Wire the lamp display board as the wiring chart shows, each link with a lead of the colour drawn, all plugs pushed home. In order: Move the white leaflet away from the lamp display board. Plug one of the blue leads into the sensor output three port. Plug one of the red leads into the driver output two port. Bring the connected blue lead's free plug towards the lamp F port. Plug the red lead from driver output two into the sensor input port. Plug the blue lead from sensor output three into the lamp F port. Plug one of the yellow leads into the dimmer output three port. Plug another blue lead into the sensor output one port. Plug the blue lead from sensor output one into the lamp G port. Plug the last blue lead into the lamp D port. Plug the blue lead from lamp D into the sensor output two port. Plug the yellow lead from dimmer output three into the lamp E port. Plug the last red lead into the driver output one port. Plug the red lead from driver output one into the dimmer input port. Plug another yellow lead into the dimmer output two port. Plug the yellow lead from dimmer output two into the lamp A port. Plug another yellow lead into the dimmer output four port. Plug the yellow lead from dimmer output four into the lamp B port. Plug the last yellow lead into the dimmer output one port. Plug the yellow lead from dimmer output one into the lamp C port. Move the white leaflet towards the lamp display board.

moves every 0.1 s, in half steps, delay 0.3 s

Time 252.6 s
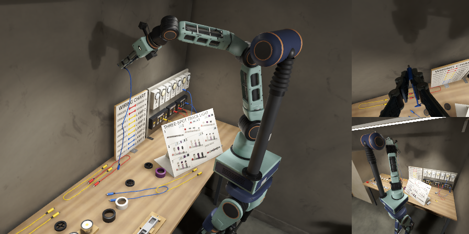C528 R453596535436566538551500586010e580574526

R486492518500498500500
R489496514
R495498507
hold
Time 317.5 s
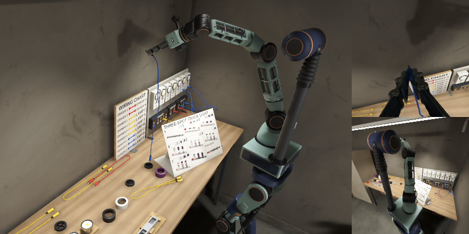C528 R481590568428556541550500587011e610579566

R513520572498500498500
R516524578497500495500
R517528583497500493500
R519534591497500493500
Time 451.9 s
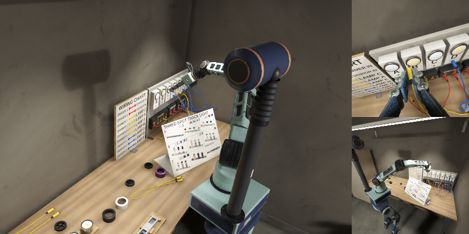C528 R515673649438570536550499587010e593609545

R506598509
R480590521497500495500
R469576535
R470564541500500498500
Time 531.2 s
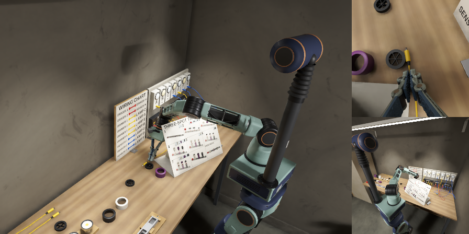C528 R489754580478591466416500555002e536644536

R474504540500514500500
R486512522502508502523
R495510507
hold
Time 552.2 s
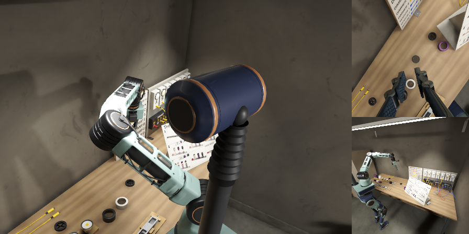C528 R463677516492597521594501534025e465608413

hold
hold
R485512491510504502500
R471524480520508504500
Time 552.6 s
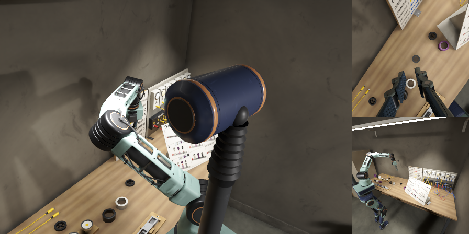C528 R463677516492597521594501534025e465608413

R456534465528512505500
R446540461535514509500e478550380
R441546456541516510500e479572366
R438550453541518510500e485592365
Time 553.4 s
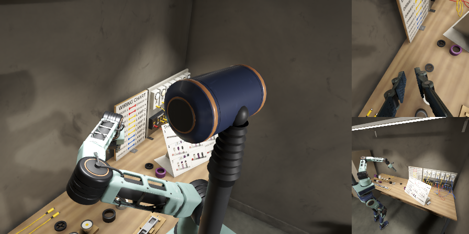C528 R444692502490580560599500516025e458630372

R423566443469520500500e483524523
R427564443459520500500e476500552
R426560441461520501500e475504556
R422562438469522500500e479516547
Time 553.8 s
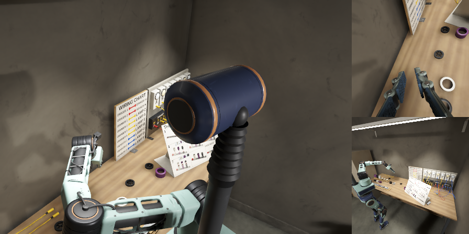C528 R428705490497581559600502501025e458645364

R421564436484522499500e485536528
R422562440501522496500e490558510
R422564440515520495500e494580499
R421562442526520493500e497586504
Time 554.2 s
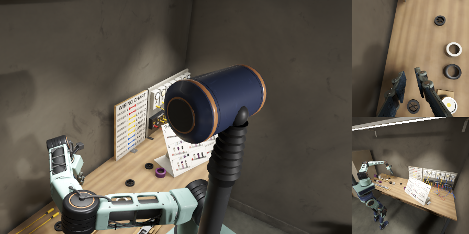C528 R409720476507592538598500482025e452651375

R430554448528518493500e497580518
R443544459525516497500
R455536469519512497500
R469524480513508498500
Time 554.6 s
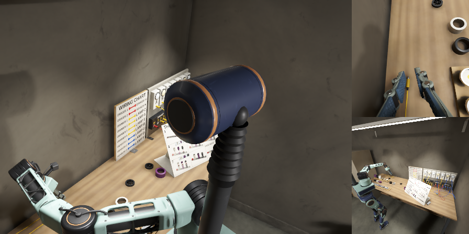C528 R393733463519584550595498468025e451668377

R484512489506504499500
R494502497
hold
R500498502500500502500
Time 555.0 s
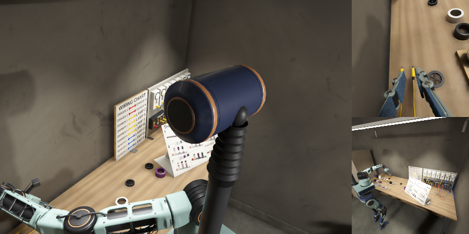C528 R386739458525578558592499461025e450675384

hold
R500504502
R504522509500506500500
R511542518500512500503
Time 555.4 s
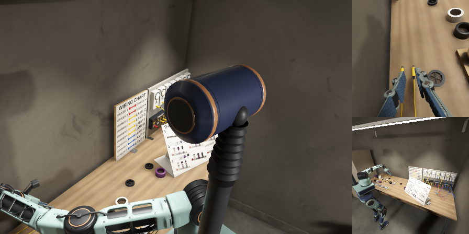C528 R386739458525578558592500461025e450675385

R512554523500512500500
R510556520500510500500
R508546514
R506536509498502500500
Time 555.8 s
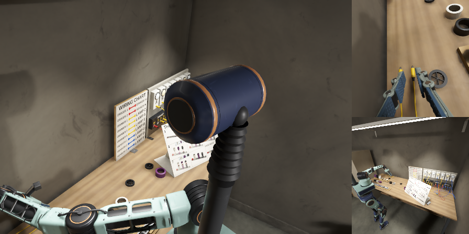C528 R388746462529577557589500455028e449678392

R502522502
R500516500
R500510500
hold
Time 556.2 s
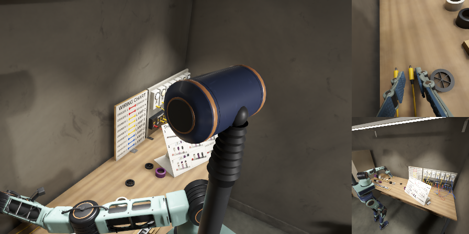C528 R389754464530578555588499453028e449681397

R500510500498500500490
R500510500498500500490
R500510500498500500490
R502510498498500500481
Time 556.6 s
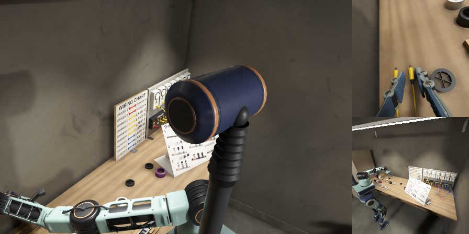C528 R389754464530577556588500452026e449682398

hold
R502508498
hold
hold
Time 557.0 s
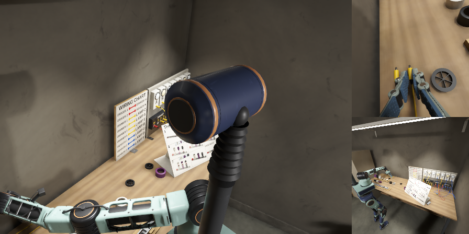C528 R389755464530578556588501452012e449682398

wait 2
R502498498
R502488498
R500474500498496500500
R500466502498492500500e502490466
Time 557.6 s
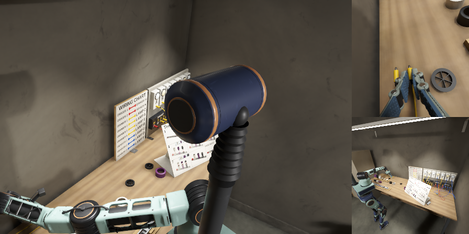C528 R389755464530578556588500452011e449682397

R500460502498490500500
R502456502496488499500
R501448504496484501500
R503440505494480501500
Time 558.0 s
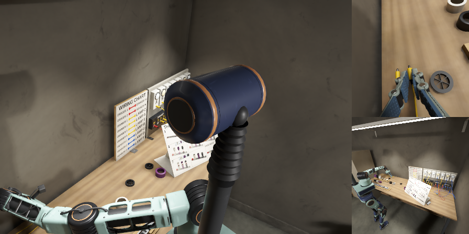C528 R389749464528579555590499456011e450679390

R503432505494476501500e508458449
R503424507494474501500e506454456
R503416507494472501500e510450459
R503408507494468501500
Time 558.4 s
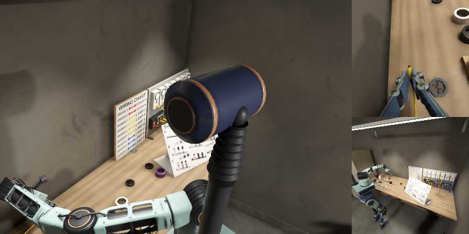C528 R389737465520581555595498468011e451671379

R502398509496462501500
R502394509498460502500
R502390509500458502500e522418472
R504388509500456502500e524416480
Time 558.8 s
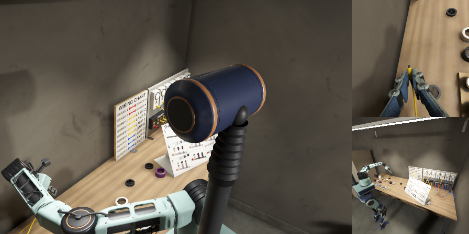C528 R390718466506584553600499491011e453657370

R504386511502454502500e529408487
R504388511504456503500e532410494
R502386511505458505500e535412499
R502386509507460505500e538414503
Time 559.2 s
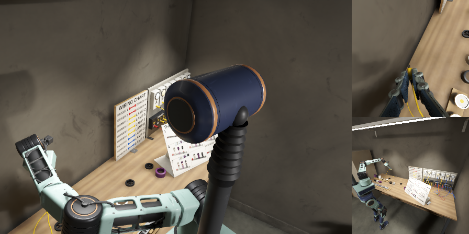C528 R391694468486585551597501524011e459637366

R502388509509462506500e539418507
R502392509509466506500e541424512
R501390506509468506500e540430516
R503396507509472506500e537438519
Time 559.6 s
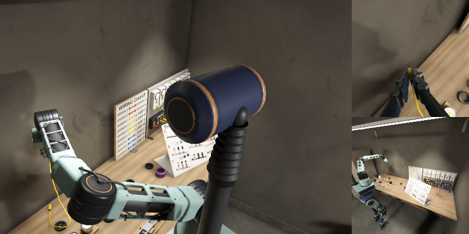C528 R391672470470582548587503550011e465623366

R501396506509474506500e534444523
R501396506507476505500e534448527
R501402506505480505500e529456530
R501404506505482505500e525460531
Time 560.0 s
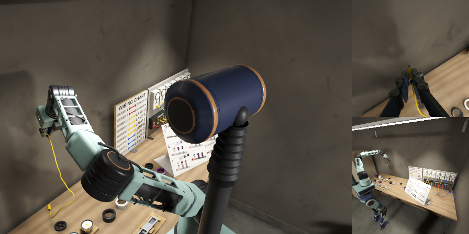C528 R392646472454577544570502571011e476604370

R501410504506486503500e521466530
R502418502504488503500e516472532
R500430502502490502500e512478531
R499436504502492502500e508482532
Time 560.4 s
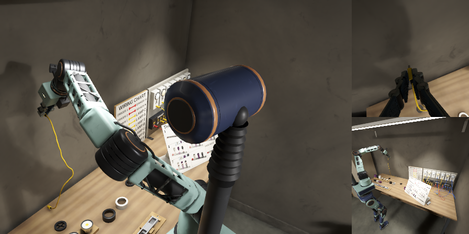C528 R393625473445573540559500581011e481596377

R499444504500494502500e505486529
R500450502500496502500
R502456502500496500500
R502462500500496500500
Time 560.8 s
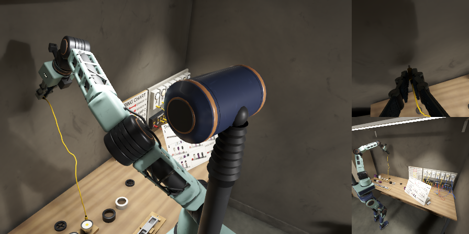C528 R393609474442572537554499584011e483592383

R500468502
R500474502500498500500
R498480500
R500486500500498502500
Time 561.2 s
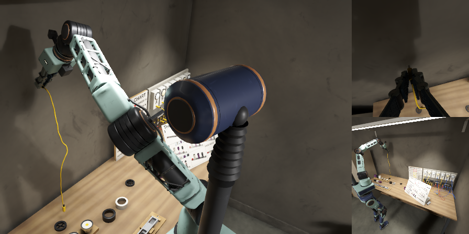C528 R393600474441572536551500586011e484590389

R500494500
R500498500
hold
hold
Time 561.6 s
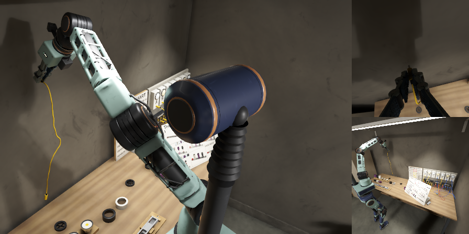C528 R393596474440572535550500586011e484589391

hold
hold
hold
hold
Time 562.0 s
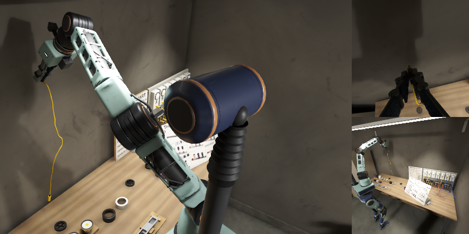C528 R393596474440572535550500587011e484589391

hold
hold
hold
hold
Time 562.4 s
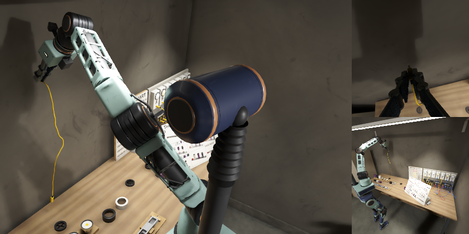C528 R393596474440572535550500587011e484589391

hold
hold
hold
hold
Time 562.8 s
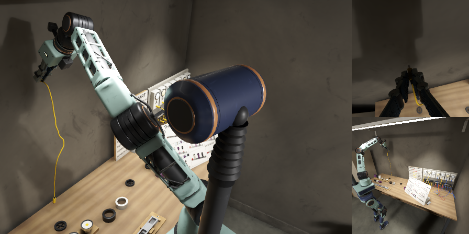C528 R393596474440572535550500587011e484589391

hold
hold
hold
hold
